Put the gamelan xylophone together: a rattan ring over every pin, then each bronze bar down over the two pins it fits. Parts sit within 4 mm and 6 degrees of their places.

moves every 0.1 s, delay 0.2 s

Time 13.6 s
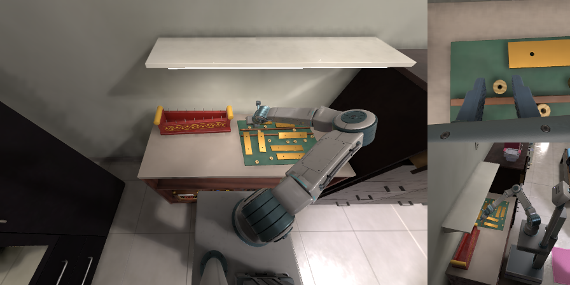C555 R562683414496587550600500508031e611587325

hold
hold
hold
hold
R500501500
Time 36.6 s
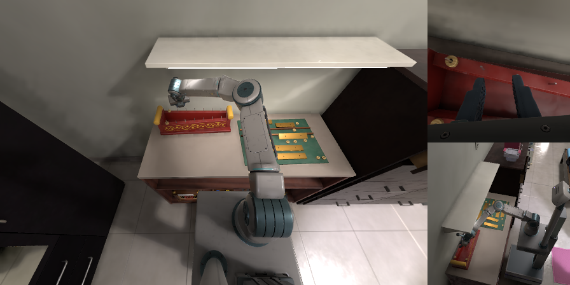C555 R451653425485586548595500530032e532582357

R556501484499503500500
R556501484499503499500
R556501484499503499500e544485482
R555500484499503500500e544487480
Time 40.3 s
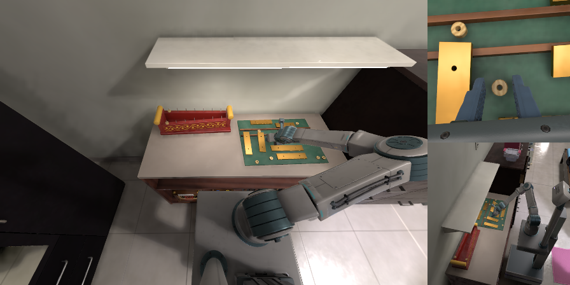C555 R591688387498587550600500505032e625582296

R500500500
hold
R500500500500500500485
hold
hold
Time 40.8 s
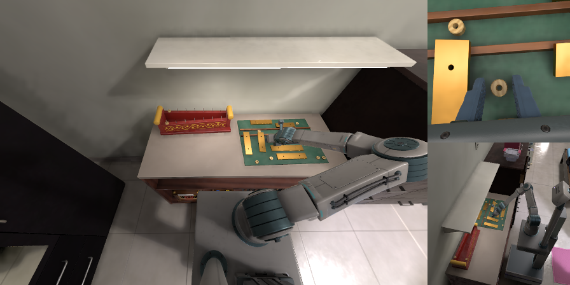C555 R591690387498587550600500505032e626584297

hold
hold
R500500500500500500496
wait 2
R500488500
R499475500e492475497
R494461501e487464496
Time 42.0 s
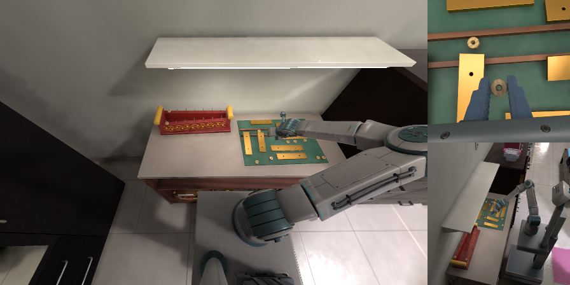C555 R588673387498586550600500505020e621570295

R450477506e483485519
R449480506e482488522
R449481506e480489523
R448483506e479491525
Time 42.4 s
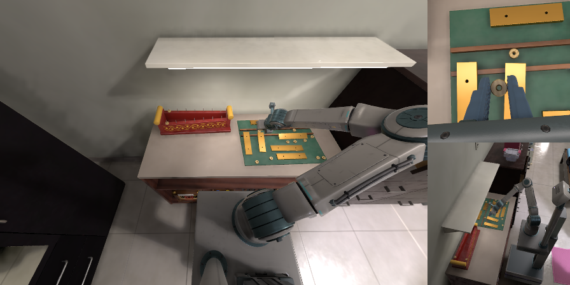C555 R568661389498587550600500505020e613561300

R448485506e477493527
R447489506e476496530
R446493506e474499533
R446496507e472502535
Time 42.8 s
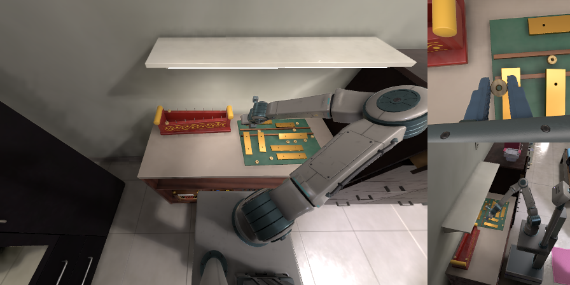C555 R549655391498587550600500505020e604557311

R446498507e470504535
R445500506e467506534
R445500506e465507533
R446500506e463508531
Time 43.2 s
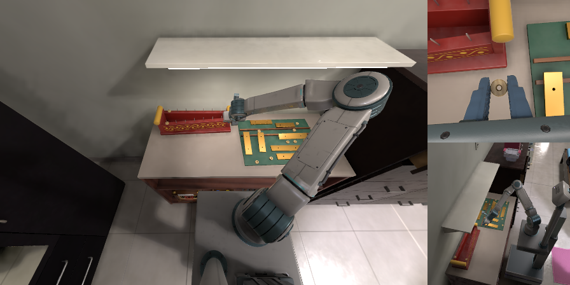C555 R523653394498587550600500505020e592557325

R446500506e462508529
R446500506e460510527
R446500506e459510525
R446500506e458511523
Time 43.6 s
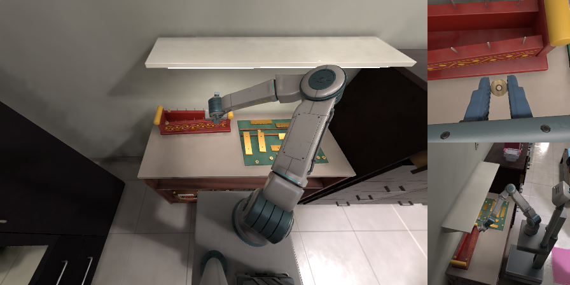C555 R500653396498587550600500505020e576560338

R445500506e457512520
R445499506e456513517
R446500506
R446500506
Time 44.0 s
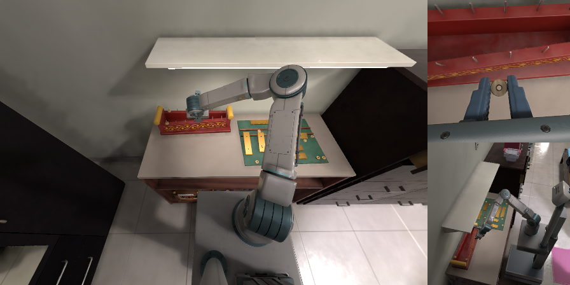C555 R477653399498587550600499505020e558565348

R446500506
R447502506e455518508
R452507505e458521506
R465512504501500501500
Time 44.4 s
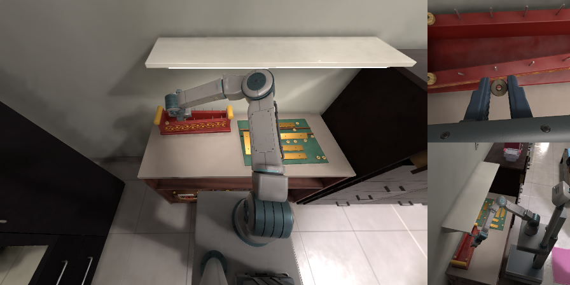C555 R454654401498587549600499505020e538571353

R480514502
R492509501
hold
hold
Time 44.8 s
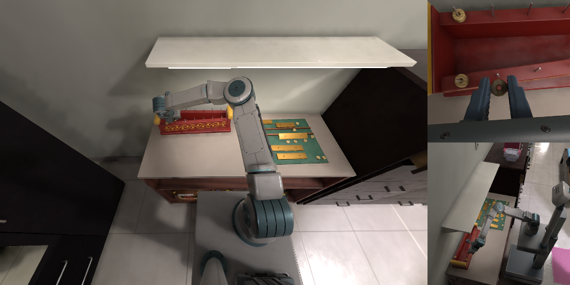C555 R441658402498587550600500505020e524578355

hold
hold
R501501506
R501503512
R501506512
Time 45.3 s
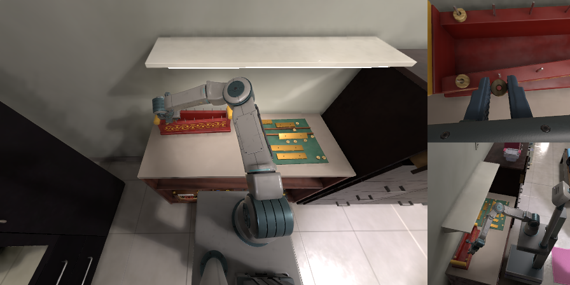C555 R440659402498586550600500505020e523579355

R500508508
R500510504500500500500
R500512501
R500512499
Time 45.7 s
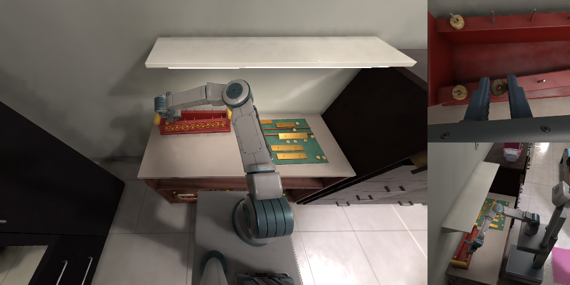C555 R441661407498587550600500505020e523581356

R501512499
R500512500
R500511500
R501506500
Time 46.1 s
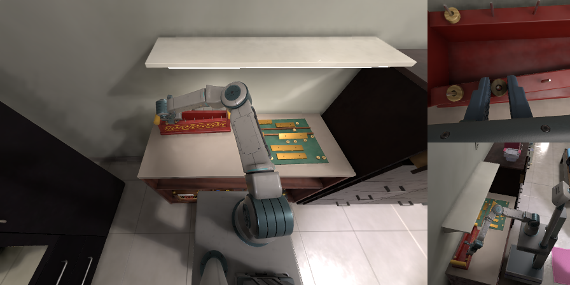C555 R441667407498587550600500505020e522584356

R501502500
hold
hold
R500500500500500500512
hold
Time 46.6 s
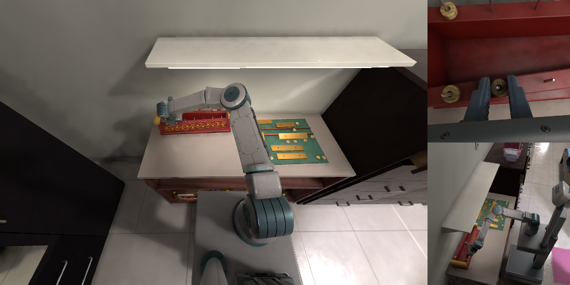C555 R441669407498587550600500505020e521585357

hold
hold
R500493500
R500482500
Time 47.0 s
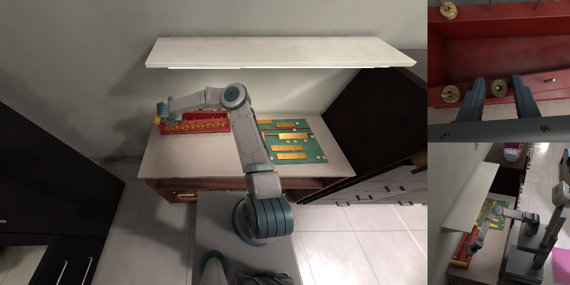C555 R441669407498587550600500505032e521585357

R506470498e510486498
R515462494e520477496
R528467490
R541480485500498500500
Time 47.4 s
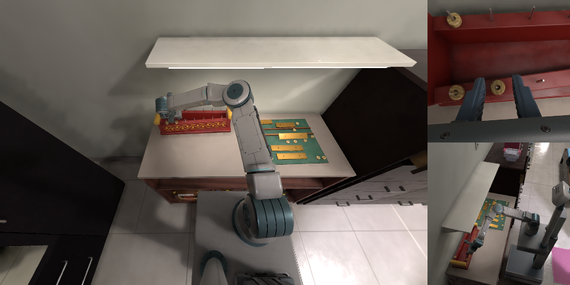C555 R442660406498587550600500505032e523582356

R549493482
R552498481499497500500e549480489
R552500480499497500500e549483487
R552500481500496500500e548484484
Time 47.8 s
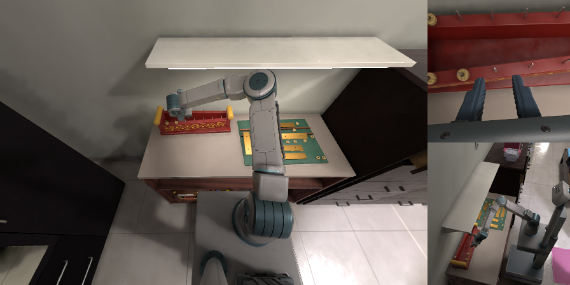C555 R460653400496586550600500507032e539570353

R552500481500496499500e547484481
R552500480499496499500e546485478
R551501480499496500500e545486475
R551502481500496500500e545488473
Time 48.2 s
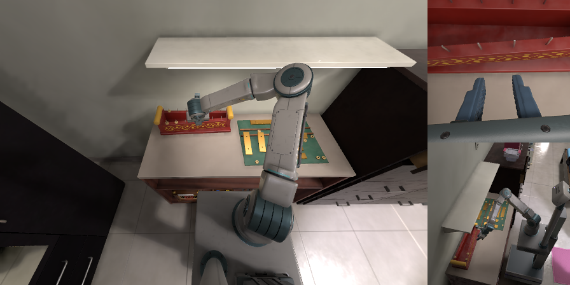C555 R482653392494586550599500513032e560563346

R551504481500496500500e543491470
R551506481499496500500e542493468
R551507481499496500500e541495466
R551508481500496500500e539496464
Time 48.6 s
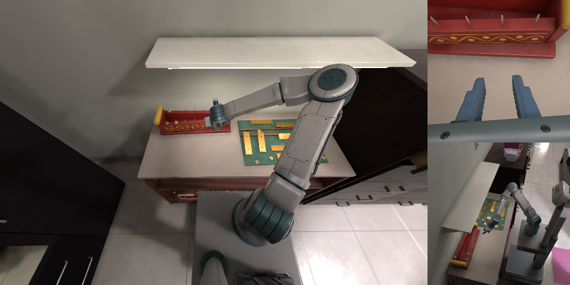C555 R504654384490587549598500519032e579558335

R551510481500496499500e537498462
R551511481500495499500e535500460
R550512482500495500500e533500458
R550512482500496500500e529500456
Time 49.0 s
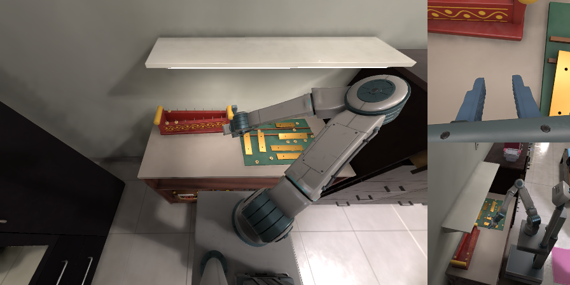C555 R525657376488587548597500525032e596556320

R551511481499496500500e524499454
R551511481499496500500e518496455
R551511481500497500500
R550511481500497500500
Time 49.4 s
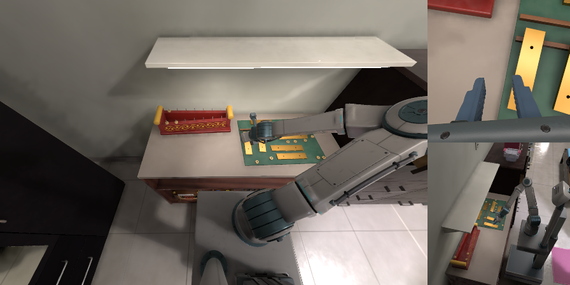C555 R547662368484587547595500532032e609556301

R550511481500497499500
R550511481500497499500
R548514482500497500500
R546519483500498500500
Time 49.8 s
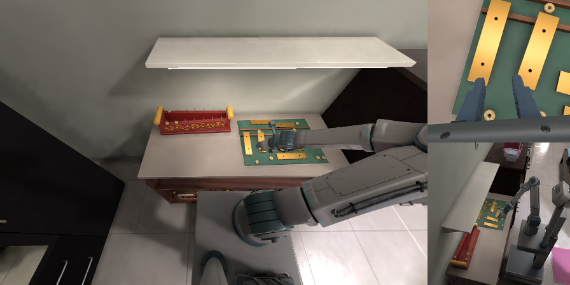C555 R568667361482587547593500536032e613553284

R536523487
R520524493499499500500
R508518497
R502509500
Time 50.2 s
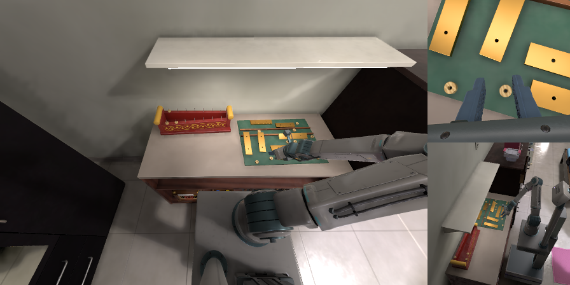C555 R585675354481586546592500538032e613552279

hold
hold
hold
R500508500
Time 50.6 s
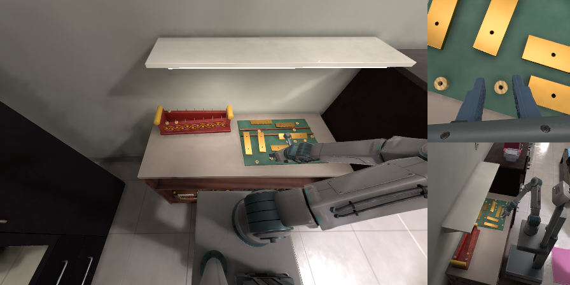C555 R586679354480587546592500539032e617557279

R500517500
R501519501e521532491
R500516501e517528492
R500515499e512523495
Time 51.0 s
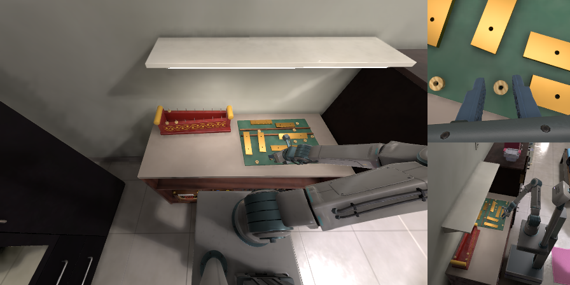C555 R586684354480587546592500539032e620561278

R499514500e510519497
R500508500e506512498
Re502504499
R500500500e500500500
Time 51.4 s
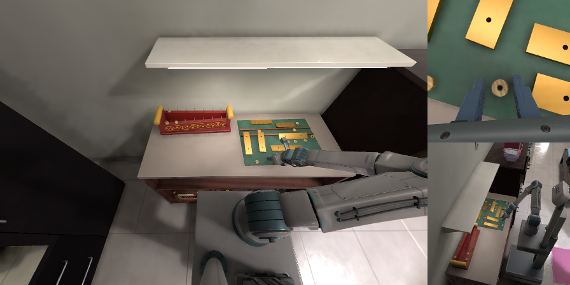C555 R586690354480587546592500539032e626572276

hold
R500500500500500500485
hold
hold
hold
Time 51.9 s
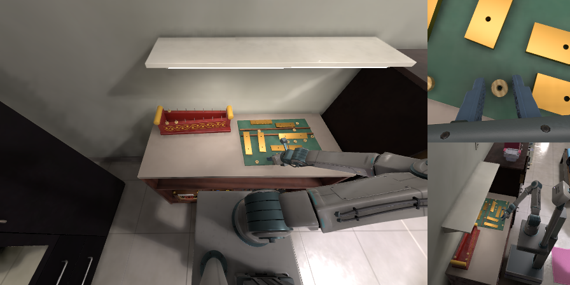C555 R586690354480587546592500539023e626573276

hold
hold
R500488500
R499475501
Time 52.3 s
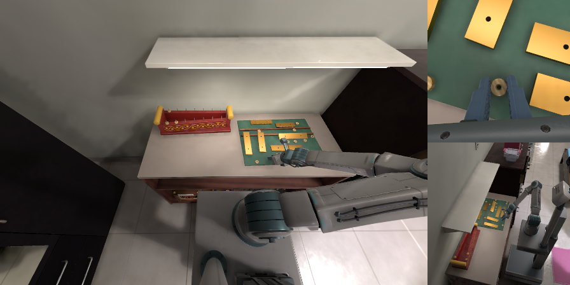C555 R586690354480587546592500539019e626573276

R494462503
R487456506500501500500
R474461513500502500500
R462471519500502500500
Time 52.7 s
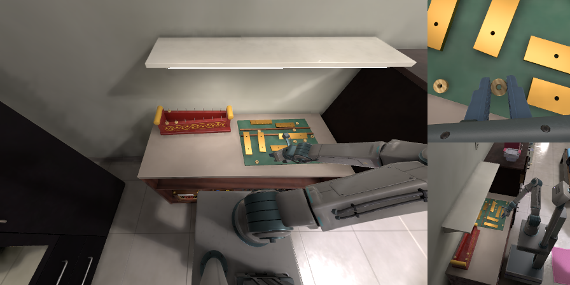C555 R585678355481587546592500539019e619560278

R456480523500503500500
R454485525500503500500
R453486525501503500500
R453486525501503500500
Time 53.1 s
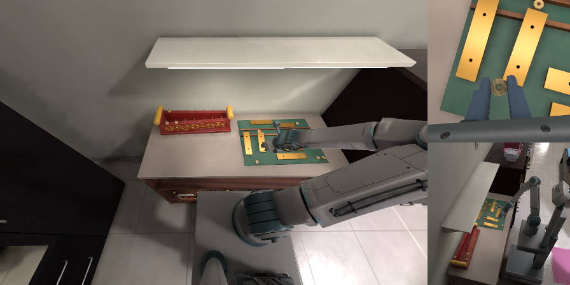C555 R569666363483587546594500535019e610550284

R453486524500503500500
R453486524500503501500
R452487525501504501500e482503539
R453487525501504500500e479504540
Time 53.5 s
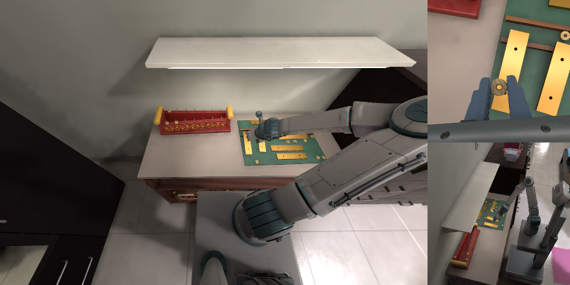C555 R549660373485587547595500531019e607552297

R453488525500504500500e474503540
R452490524500504500500e471503539
R452492524500504500500e469505539
R452494525500504500500e466507538
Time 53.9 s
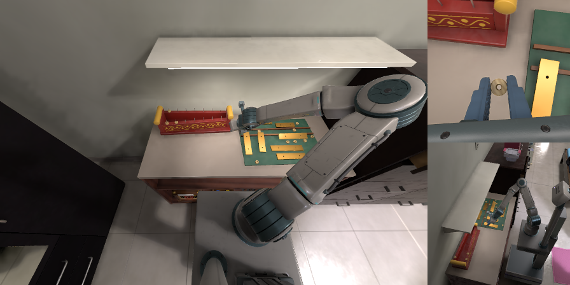C555 R529655383488587548597500525019e598553314

R452497525501504500500e465510537
R452499525501504500500e463512536
R452499525500504501500e462513533
R452499525500504501500e460515531
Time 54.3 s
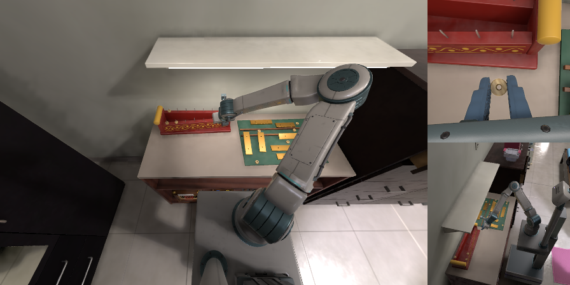C555 R508653394491587549598500519019e583556330

R452500525500504500500e459516528
R452500525501504500500e457517526
R452499525501503500500e457518523
R452499524501503500500e456519520
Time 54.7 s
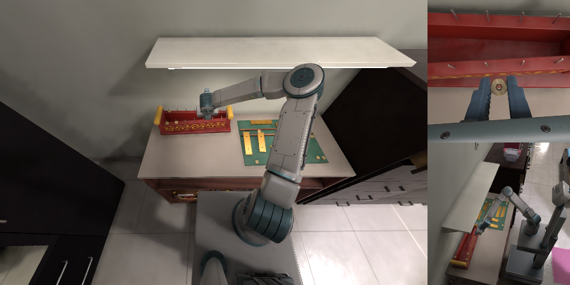C555 R487653404494587549599500513019e566562344

R452500524500503500500
R451500525500503500500
R451499525501503500500
R452499525501502501500
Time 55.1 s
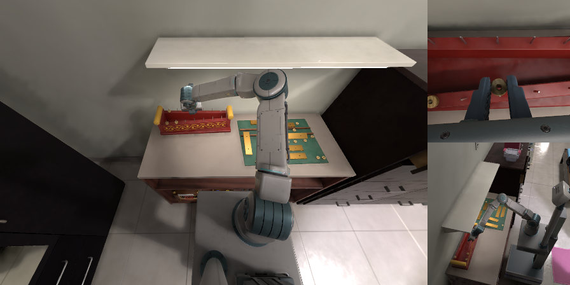C555 R467654414496587549600500508019e548570352

R454502524501501501500
R457506523501501500500
R468512516
R482514510
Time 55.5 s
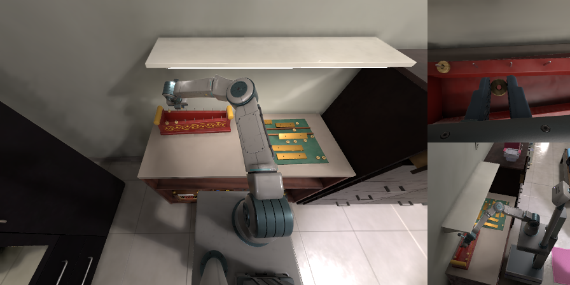C555 R446654424497587549600500506019e526580356

R494509505
hold
R500500500
hold
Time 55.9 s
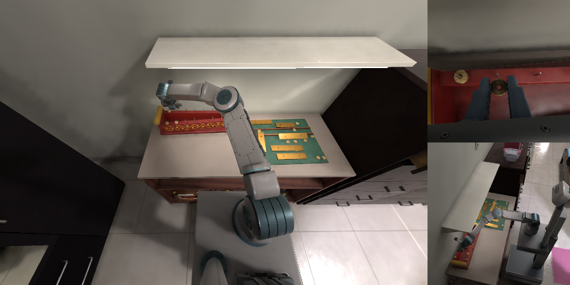C555 R439659428498587550600499505019e515588356

hold
hold
R500502506
R500504512
R499507511
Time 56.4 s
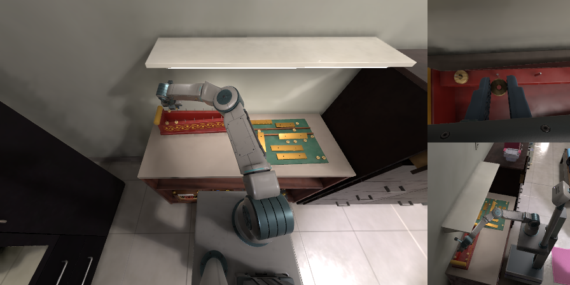C555 R439659428498586550600500505019e515588356

R499508507
R500510503
R501511502
R500512501
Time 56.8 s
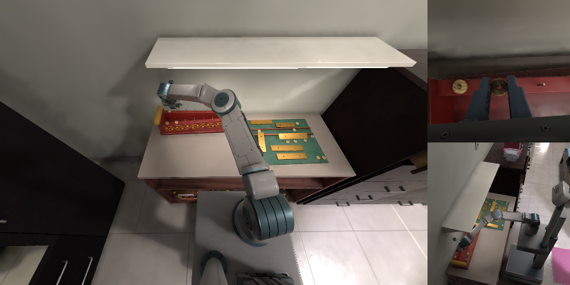C555 R439661432498587550600500505019e513591356

R500512500
R500512500
R500511500
R500507500
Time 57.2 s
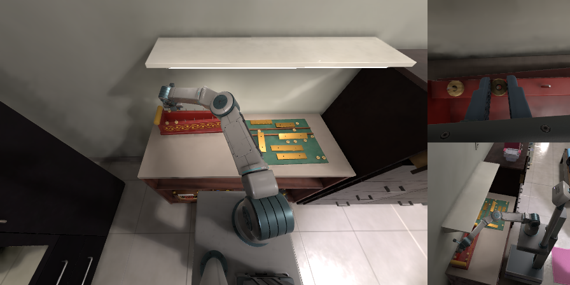C555 R439666433498586550600500505019e512594356

hold
hold
R501499500500500500513
hold
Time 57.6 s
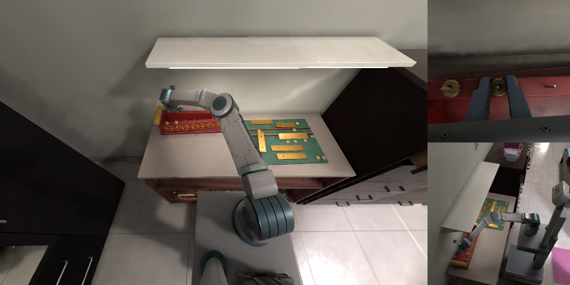C555 R439670433498586550600500505019e512596357

hold
hold
R500498500
R500489500e502499501
R501477499e505491500
